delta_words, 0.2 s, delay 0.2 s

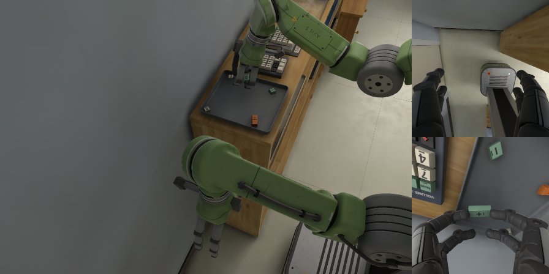R 37 701 693, -31 95 1, -2 1 -100, 31, tips 18 -24 130, 18 23 130, -18 17 129, -18 -16 129. L -32 686 248, 0 100 0, 43 0 90, 126, tips 18 74 147, 18 -74 147, -18 -74 147, -18 74 147. Base. Camera 749, -8 82 56, 100 9 0

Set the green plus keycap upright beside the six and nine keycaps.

R right 48 down 1 away 48 ccw 32 close 15t500503499i500495499m500501500r500499500 L right 0 B500500500
